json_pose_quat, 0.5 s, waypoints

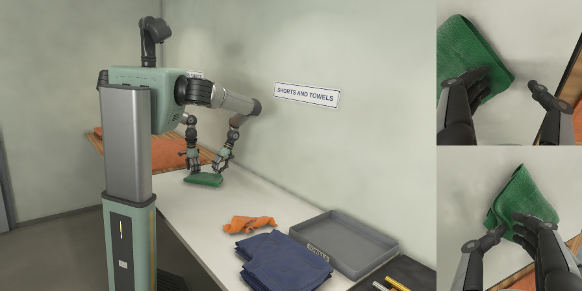R 489 -182 65, -32 24 -91, -72 57 40, 11, tips 0 -14 144, 23 14 147, 0 14 146, -23 12 146. L 484 -3 37, -2 -5 -100, 57 82 -5, 67, tips 0 43 145, 23 -42 147, 0 -41 146, -23 -42 147. Base. Camera -1009 -755 722, 89 35 -30, 37 -93 5
{"right": {"position": [0.489, -0.182, 0.065], "rotation": [0.095, 0.426, -0.881, -0.184], "gripper": 0.011, "thumb": [0.000, -0.014, 0.144], "index": [0.023, 0.014, 0.147], "middle": [0.000, 0.014, 0.146], "ring": [-0.023, 0.012, 0.146]}, "left": {"position": [0.484, -0.003, 0.037], "rotation": [0.004, -0.297, -0.955, 0.027], "gripper": 0.067, "thumb": [0.000, 0.043, 0.145], "index": [0.023, -0.042, 0.147], "middle": [0.000, -0.041, 0.146], "ring": [-0.023, -0.042, 0.147]}, "base": [0.000, 0.000, 0.000]}

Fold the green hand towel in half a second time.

{"right": {"position": [0.491, -0.184, 0.064], "gripper": 0.000, "thumb": [0.000, -0.008, 0.145], "index": [0.023, 0.006, 0.146], "middle": [0.000, 0.008, 0.146], "ring": [-0.023, 0.006, 0.146]}, "left": {"position": [0.485, -0.003, 0.037], "middle": [0.000, -0.042, 0.146]}}
